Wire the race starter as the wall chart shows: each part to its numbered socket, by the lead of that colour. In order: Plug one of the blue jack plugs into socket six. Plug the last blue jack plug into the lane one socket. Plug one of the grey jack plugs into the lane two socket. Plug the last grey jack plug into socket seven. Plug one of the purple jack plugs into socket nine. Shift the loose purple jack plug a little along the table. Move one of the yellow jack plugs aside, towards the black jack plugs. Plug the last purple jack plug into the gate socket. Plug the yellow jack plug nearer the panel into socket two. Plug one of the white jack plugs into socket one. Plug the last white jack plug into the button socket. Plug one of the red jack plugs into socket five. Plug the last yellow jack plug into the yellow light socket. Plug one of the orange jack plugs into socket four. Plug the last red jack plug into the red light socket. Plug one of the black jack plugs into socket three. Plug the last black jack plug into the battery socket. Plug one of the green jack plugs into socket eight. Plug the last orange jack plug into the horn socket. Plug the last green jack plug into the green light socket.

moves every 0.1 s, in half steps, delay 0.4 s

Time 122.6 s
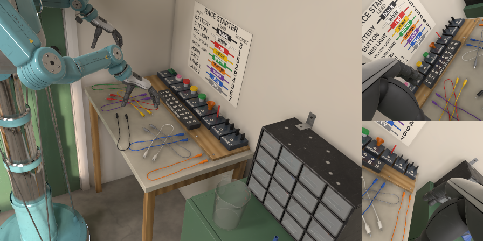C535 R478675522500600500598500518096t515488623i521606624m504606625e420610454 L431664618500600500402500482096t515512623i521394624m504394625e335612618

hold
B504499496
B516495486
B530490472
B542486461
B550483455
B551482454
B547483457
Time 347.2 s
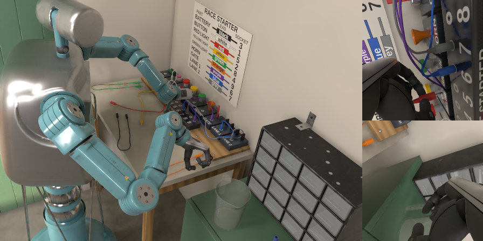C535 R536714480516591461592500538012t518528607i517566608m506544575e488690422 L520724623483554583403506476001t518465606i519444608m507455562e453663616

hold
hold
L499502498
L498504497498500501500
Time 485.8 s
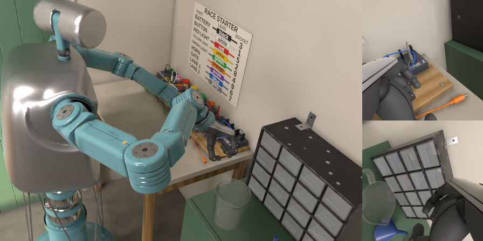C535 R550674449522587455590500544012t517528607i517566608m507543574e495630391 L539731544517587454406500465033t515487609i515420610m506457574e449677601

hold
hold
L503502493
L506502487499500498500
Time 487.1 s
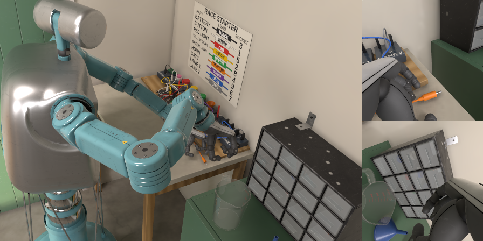C535 R550674449522587455590500544012t517528607i517566608m507543574e495630391 L542742531521581446407500464033t515487609i515420610m506457574e450689588

L485506495
L478504493
L476500492
L478500493
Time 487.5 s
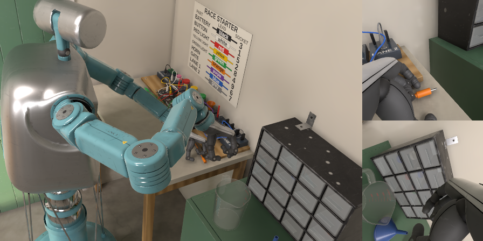C535 R550674449522587455590500544012t517528607i517566608m507543574e495630391 L543746529522581445407501464033t515487609i515420610m506457574e451690586

L484500494
L491500497
hold
hold
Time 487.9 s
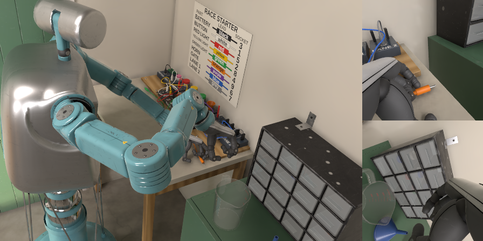C535 R550674449522587455590500544012t517528607i517566608m507543574e495630391 L539746528522581445407500464034t515487609i515420610m506457574e448692587

hold
hold
hold
L504500502500502500500t501495497i501505497
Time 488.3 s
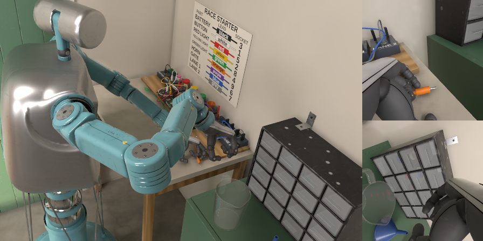C535 R550674449522587455590500544012t517528607i517566608m507543574e495630391 L537746527522581445407500464034t515487609i515420610m506457574e446693588

L507500503500504500500t502489497i502510497
L511498502500508500500t502488498i502511498
L514498503500512500500t501490500i501505500
L515500505500514500500i500505500
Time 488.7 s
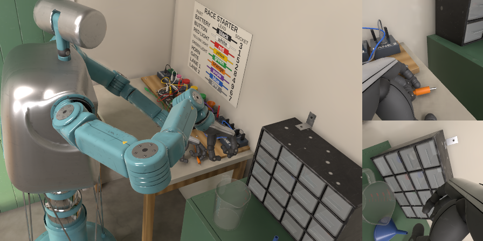C535 R550674449522587455590500544012t517528607i517566608m507543574e495630391 L537746527521581445407500464034t515487609i515420610m506457574e446693588

L516500506500514500500t499504499i500502499
L513502506500510500500t499507500i500502500
L512504504t500501500i500501500
L507506503
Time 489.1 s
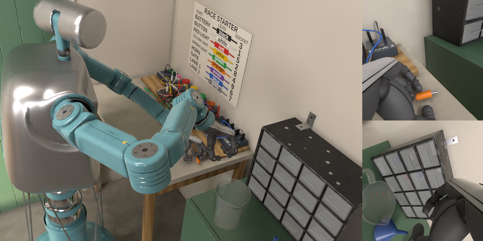C535 R550674449522587455590500544012t517528607i517566608m507543574e495630391 L539746527518581444405500469016t517475607i517431608m506457574e449690588

L504506502t501495500i500501500
L501508502t500498499i500503499
L500508500t500496498i501506498m500500498
L499506498t500500499i500501500m500500501
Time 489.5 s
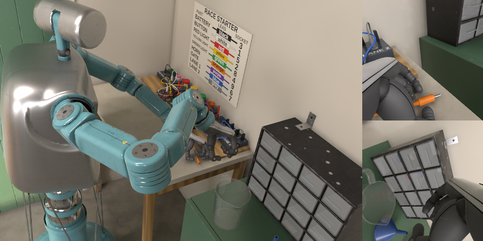C535 R550674449522587455590500544012t517528607i517566608m507543574e495630391 L542747528514581443403500476018t517478607i517433608m506457574e453687588

Lt500499501i499498501m500500501
Lt500500501i499497501
Lt500499501i500502501
Lt500496500i500505500
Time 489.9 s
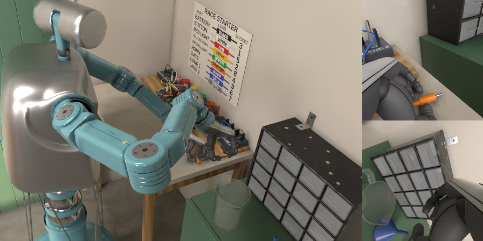C535 R550674449522587455590500544012t517528607i517566608m507543574e495630391 L542748529514581443403500476011t517473606i518436607m506457573e453687587

hold
Lt500496500i501505500
Li501505500
Lt500498500i501505500
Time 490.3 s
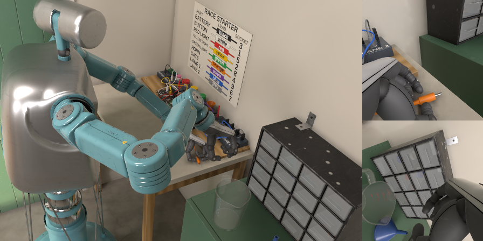C535 R550674449522587455590500544012t517528607i517566608m507543574e495630391 L542748529514581443403500476011t517471606i517435608m506457574e453687587

Lt500498500i501505500
Lt500501499i500501499
Lt500497498i500504497m500500498
Lt501493497i501506496m500500497
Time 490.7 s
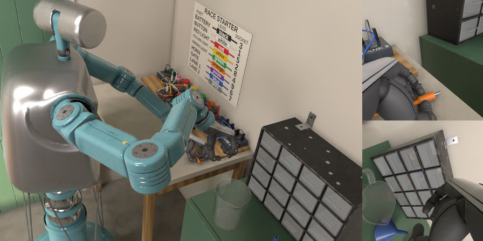C535 R550674449522587455590500544012t517528607i517566608m507543574e495630391 L542748529514581443403500476004t518467606i518441608m506457574e453687587

Lt500495498i501504498m500500497
Lt500497499i501503499m500500497
Lm500500497
Lm500500497
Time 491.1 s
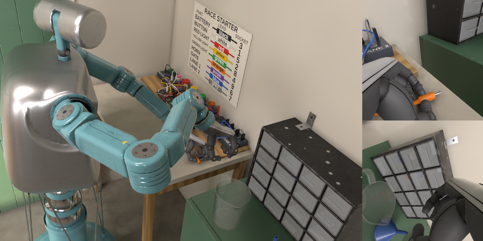C535 R550674449522587455590500544012t517528607i517566608m507543574e495630391 L542749529514581443403500476002t518467606i519444607m506457574e453687587

Lm500500497
L501500502
L501492502i500504498m500500497
L499480503
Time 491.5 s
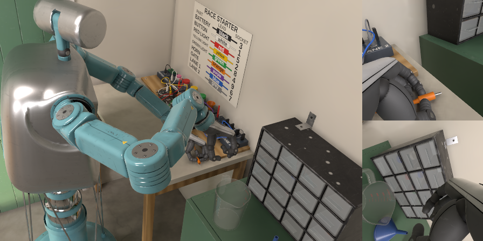C535 R550674449522587455590500544012t517528607i517566608m507543574e495630391 L542749529514581443403500476000t518466606i519444608m506457570e453687587

L499460506e501476523
L497442514503504501500m500499498
L494422523517514504500
L491410537532526505500t500496499i501505498
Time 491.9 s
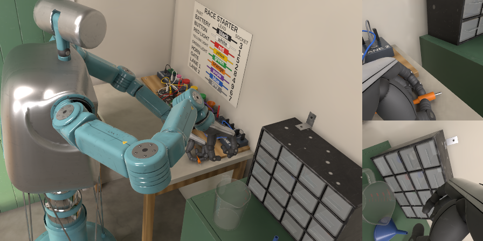C535 R550674449522587455590500544012t517528607i517566608m507543574e495630391 L542747529514581443403500476000t518465606i519444608m506457566e453687587

L488408548544536505500t500495498i501506497m500499499
L486414555551540505500i501507496
L483424559555542500500t501493497
L484434560554544496500t501492496i502508495
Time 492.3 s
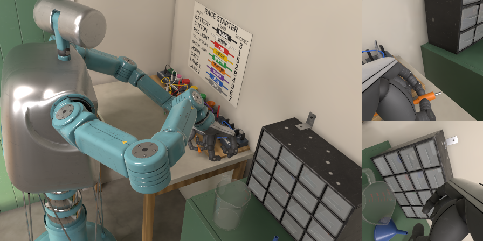C535 R550674449522587455590500544012t517528607i517566608m507543574e495630391 L541734533510586449402501482001t518466606i519444608m506456563e454678594

L487444564552542492500e493430522
L488450565552542488500t501490496i502510495e486438523
L487458568551542483500e478452529
L488466570548542478500t501491496i501509495e468466535
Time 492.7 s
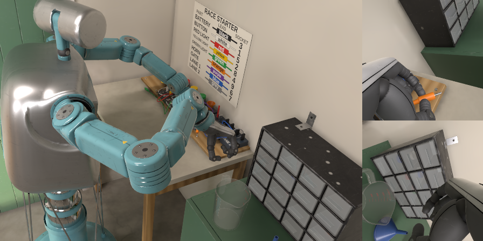C535 R550674449522587455590500544012t517528607i517566608m507543574e495630391 L537717546499599483401501512001t518465606i519444608m506455563e457658601

L492474572546540475500t501495497i500506496e460474538
L492480576544540472500t501496498i500505497e452484541
L496490581541542468500e445496543
L502502587539542465500
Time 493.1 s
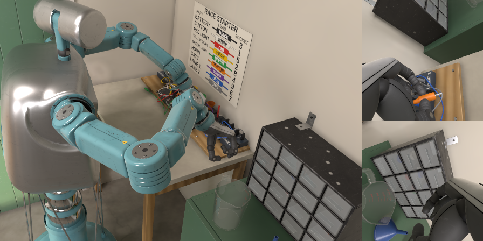C535 R550674449522587455590500544012t517528607i517566608m507543574e495630391 L535707562511597520410501543001t518465606i520444608m506455563e454645607

L511518598534540461500
L520534604530538461500
L529552600523530469500t501494498i501506497
L539562589516522477500t501493497i501507496
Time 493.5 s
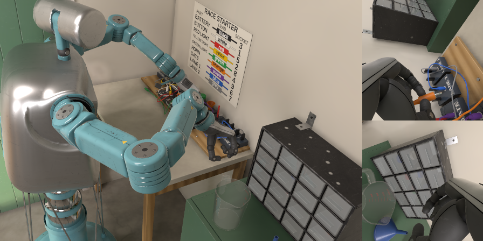C535 R550674449522587455590500544012t517528607i517566608m507543574e495630391 L535702580542581542428502569001t518466606i519444608m506455563e443641616

L540562569508512487500t501492496i502508495
L534554549t501491496i502509495
L524536530t501490495i502510494
L514522515t501492496i501508495
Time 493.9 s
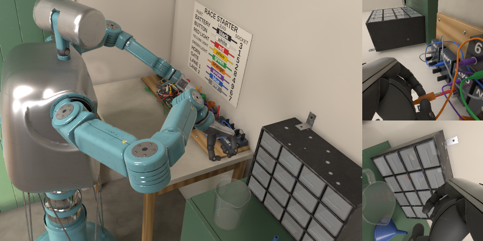C535 R550674449522587455590500544012t517528607i517566608m507543574e495630391 L541710602570558541448502586001t518466606i519444608m506455563e433651622

L508510505t501495498i501506497
L504502502t501496498i501505497
hold
hold
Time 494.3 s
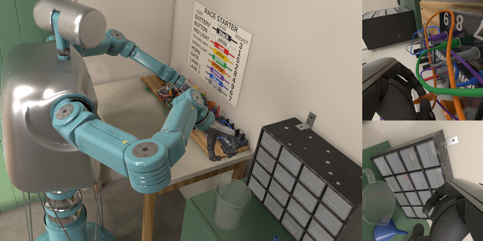C535 R550674449522587455590500544012t517528607i517566608m507543574e495630391 L548720612574554540451502587001t518465606i519444608m506455563e438659618

L496498505
L492496510
L487490520
L482486528
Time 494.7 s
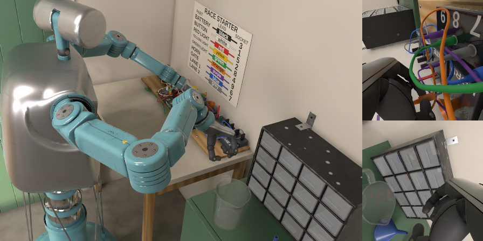C535 R550674449522587455590500544012t517528607i517566608m507543574e495630391 L549721612574554540451502587001t518466606i519444608m506455563e439660617

L479486530
L480488528
L487492520
L492496513
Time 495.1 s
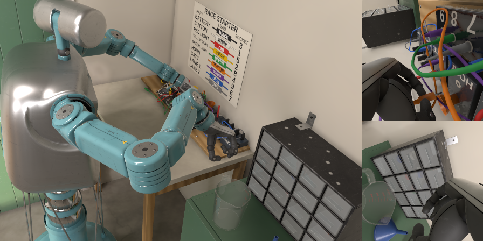C535 R550674449522587455590500544012t517528607i517566608m507543574e495630391 L547719615574554540451502587001t518466606i519444608m506455563e438659618

hold
hold
hold
hold
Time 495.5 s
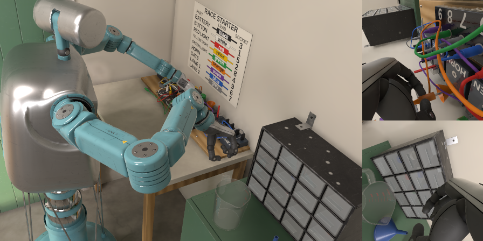C535 R550674449522587455590500544012t517528607i517566608m507543574e495630391 L543717620574554540451502587001t518466606i519444608m506455563e434656621

hold
L500506500499502498500t500495498i500506497
L499514498499506496500t501495498
L499524498497508492500
L499530498496508491500
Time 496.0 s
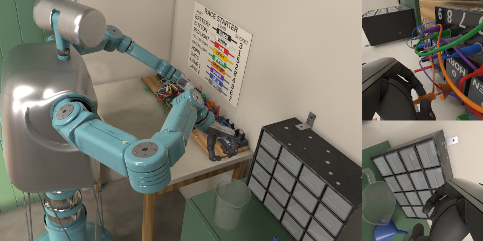C535 R550674449522587455590500544012t517528607i517566608m507543574e495630391 L543717621574554540451502587001t518466606i519444608m506455563e434655621

L501532494497506492500
L503530491499504496500
L507526486501502497500
L512522482
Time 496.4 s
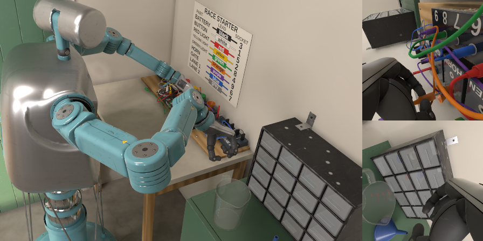C535 R550674449522587455590500544012t517528607i517566608m507543574e495630391 L543720620577552537454504589001t518466606i519444608m506455563e434659620

L516516480t500494498
L519510478
L523504480
L523502485
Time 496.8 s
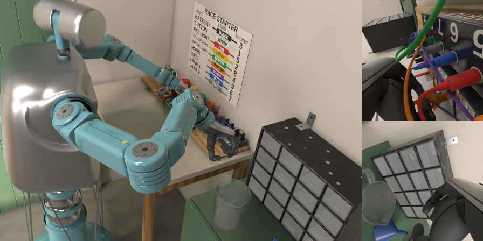C535 R550674449522587455590500544012t517528607i517566608m507543574e495630391 L544726618580549534458507590001t518466606i519444608m506455563e435666618

L518502491
L512500497
hold
L503500501
